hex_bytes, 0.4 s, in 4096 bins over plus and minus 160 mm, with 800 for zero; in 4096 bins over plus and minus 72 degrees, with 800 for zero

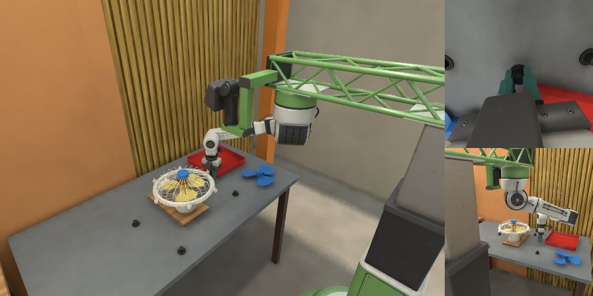R -64 822 1172, 0 100 0, -93 0 37, 18. Base. Camera 873, 0 48 88, 100 1 0

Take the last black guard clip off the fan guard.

7F27FD9828038037F7A52800800800
